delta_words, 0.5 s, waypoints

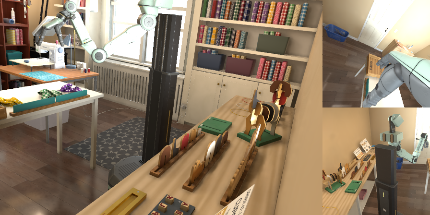R -671 196 1641, -1 100 -2, -79 -1 -61, 115, tips 19 -13 148, 27 125 149, 5 126 150, -16 126 145. Base. Camera 632, 3 31 95, 99 -11 0

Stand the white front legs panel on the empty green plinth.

R near 4 tipaway 0t500500500 B572505590
